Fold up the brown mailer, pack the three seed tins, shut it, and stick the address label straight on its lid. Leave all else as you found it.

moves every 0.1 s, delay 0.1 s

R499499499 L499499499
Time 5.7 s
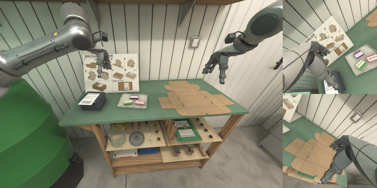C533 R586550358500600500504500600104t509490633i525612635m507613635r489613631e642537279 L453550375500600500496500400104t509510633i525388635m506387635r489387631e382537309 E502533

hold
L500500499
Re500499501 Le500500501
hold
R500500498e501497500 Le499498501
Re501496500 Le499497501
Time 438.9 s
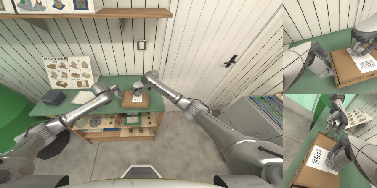C548 R493658382500600500402500520000t517540631i518562632m507547574r489544566e572613313 L461657380543590500506497400013t515471634i516430635m507453580r489456571e386617284 E500548

Rt498492502i499508502m500500497r500501497 Lt500498500i499497501
Rt498492502i499508502m500501499r500501499
R501505498t499495502i499505502m500500501r500501501 Li499497500
R501505493m500500503r500500503 L501511498499500501500t501497499
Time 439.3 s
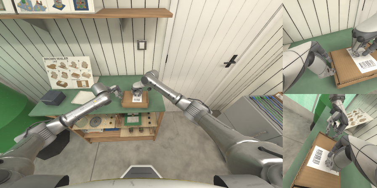C548 R493658382500600500402500520002t517537632i517565633m507547572r489545564e572613313 L461657380543590500506497400013t515471634i516430636m507453580r489456571e386618284 E500548

R501506487t499495502i499505502m500500504r500499503 Li499496500
R501507484t499495502r500499503
R502508483m499500503
R502508483t499495501i500503501r500500502 Lt500496500i500502500m500500499
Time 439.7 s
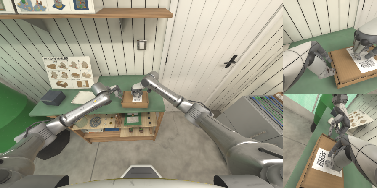C548 R492657377500600501402499520005t516536633i517568634m507547576r489544568e575616310 L461657380543590500505497400013t515470634i517429635m507453581r489456571e386617285 E500548

R501509483499499499500t499492501i500505501 Lt501491498i501508498m500500497r500500497
R501509483i500505501m500500501 Lt501486497i502513497m500500496
R501509484 Lt501486497r500500497
R502509490 Lt500502501i499492502m500500502r500500503
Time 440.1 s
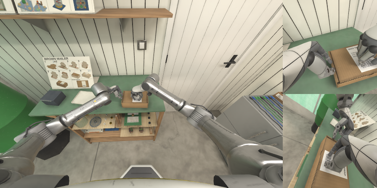C548 R492658371500600501402500519012t515531634i516571634m507547578r489544569e578619307 L461657380543590499505496400003t516466633i518441632m507453577r489456568e386617285 E500548

R502508495 Li498488503r500500503
Rr500500501 Lt499505502
Lt499505502i498493502
R502507498m500500501 L502508499t499506502i498491502
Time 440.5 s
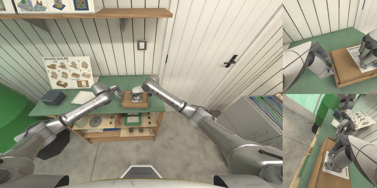C548 R492658370500600501402500519012t515530634i516571635m507547578r489544570e578619306 L461657380543590499505496400009t516468634i517433634m507453580r489456571e386617285 E500548

R502498498t499495501i500504501 L502500498t498510501i498487501
R502488498t499492501i500507501m500500501r500500501 L502491498t498515501i499482501
R502478499500500500500t499492500i500508500m500500501 L501482498t497516499i499481500
R504473497500501501500m500500501 L499475495501501501500t499505499i500493500
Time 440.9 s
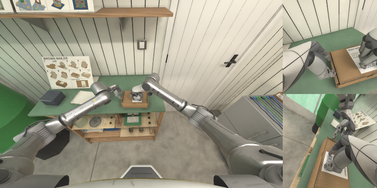C549 R493653368500600500402500519023t514523634i517578635m507547579r489544571e580617305 L461653379543590499506496400032t513482635i516415636m507453580r489456571e385616283 E500548

R511473495500504501500 L493475490502503502500t500498499i500503500
R520476494499507501500 L486477485503504503500i501506500
R533483493497511503500 L477481478503506504500e472479486
R544488492496514504500 L470483473504508505500t500499500
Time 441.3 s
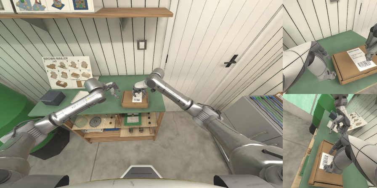C548 R501643366497600499405498530027t514521634i517581635m507547580r489544571e588617304 L454644373538592500500500400029t514480634i516418635m507453580r489456571e376609280 E500548

R550490491497516505500 L467484471504509506500
R552491490497517505500 L467484470504509506500
R551491489496517504500 L470485472504508505500
R550491490496517504500 L473487476503507504500
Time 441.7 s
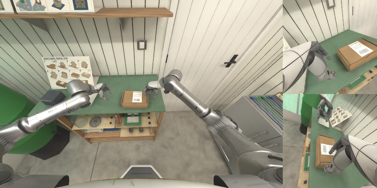C548 R523638362489599496415493553027t514521634i517581635m507547580r489544571e604621291 L439637361530595503487507401028t514480634i516418635m507453580r489456571e361597267 E500548

R547492491496516504500e525505471 L480491482502506503500
R542493492497514504500 L487494488501504502500
R532495494498510503500 L493497494
R521497496498507501500
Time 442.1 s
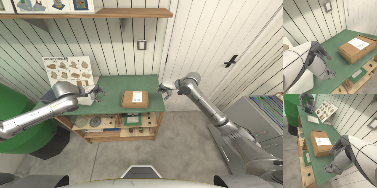C548 R540635359482598495429491570027t514521634i517581635m507547580r489544571e614623279 L432634356528596503481509402028t514480634i516418635m507453580r489456571e355589261 E500548

R510499498
R503499499
R501499499500500500500
hold
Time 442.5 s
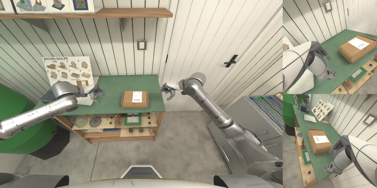C548 R543635359482598494431491572027t514521634i517581635m507547580r489544571e616622278 L432634356528596503481509402028t514480634i516418635m507453580r489456571e355589261 E500548

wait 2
R501500499
L502500499
R501500499
hold
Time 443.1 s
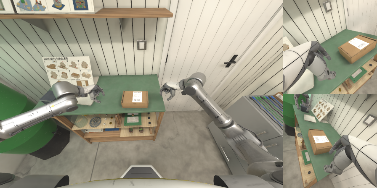C548 R543635359482598494431491572027t514521634i517581635m507547580r489544571e616622278 L432634356528596503481509402028t514480634i516418635m507453580r489456571e356590261 E500548

hold
hold
hold
hold
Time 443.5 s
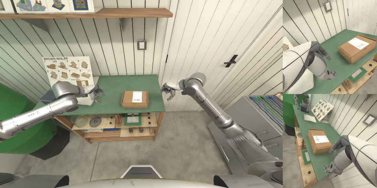C548 R543635359482598494431491572027t514521634i517581635m507547580r489544571e616622278 L432634356528596503481509402028t514480634i516418635m507453580r489456571e356590261 E500548

hold
hold
hold
hold
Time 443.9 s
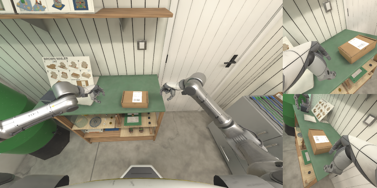C548 R543635359482598494431491572027t514521634i517581635m507547580r489544571e616622278 L432634356528596503481509402028t514480634i516418635m507453580r489456571e356590261 E500548

done
